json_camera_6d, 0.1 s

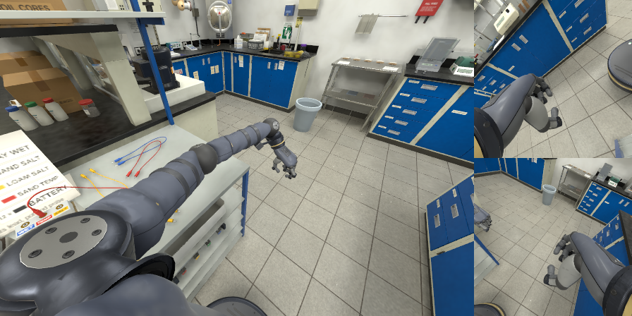R 488 101 291, -30 58 76, 51 -57 64, 15, tips 17 26 106, 17 68 108, 6 44 74, -9 40 66, -22 39 60. L 201 76 702, 0 75 66, -75 -44 49, 15, tips 17 -25 106, 17 -68 108, 6 -43 74, -10 -40 66, -21 -39 60. Base. Head 31 42. Camera 570, 0 -74 -67
{"right": {"position": [0.488, 0.101, 0.291], "rotation": [-0.805, -0.580, 0.126, 0.513, -0.573, 0.639], "gripper": 0.015, "thumb": [0.017, 0.026, 0.106], "index": [0.017, 0.068, 0.108], "middle": [0.006, 0.044, 0.074], "ring": [-0.009, 0.040, 0.066], "little": [-0.022, 0.039, 0.060]}, "left": {"position": [0.201, 0.076, 0.702], "rotation": [-0.661, 0.496, -0.562, -0.750, -0.440, 0.494], "gripper": 0.015, "thumb": [0.017, -0.025, 0.106], "index": [0.017, -0.068, 0.108], "middle": [0.006, -0.043, 0.074], "ring": [-0.010, -0.040, 0.066], "little": [-0.021, -0.039, 0.060]}, "base": [0.000, 0.000, 0.000], "head": [0.542, 0.734]}

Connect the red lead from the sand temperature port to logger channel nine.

{"right": {"position": [0.487, 0.101, 0.291], "rotation": [-0.805, -0.579, 0.126, 0.513, -0.574, 0.638], "gripper": 0.015, "thumb": [0.017, 0.026, 0.107], "index": [0.018, 0.068, 0.108], "middle": [0.007, 0.044, 0.074], "ring": [-0.009, 0.041, 0.065], "little": [-0.021, 0.039, 0.060]}, "left": {"position": [0.200, 0.075, 0.701], "rotation": [-0.662, 0.498, -0.561, -0.750, -0.440, 0.495], "gripper": 0.015, "thumb": [0.017, -0.025, 0.106], "index": [0.017, -0.068, 0.108], "middle": [0.006, -0.043, 0.074], "ring": [-0.010, -0.040, 0.066], "little": [-0.021, -0.039, 0.059]}, "base": [0.000, 0.000, 0.122], "head": [0.542, 0.734]}
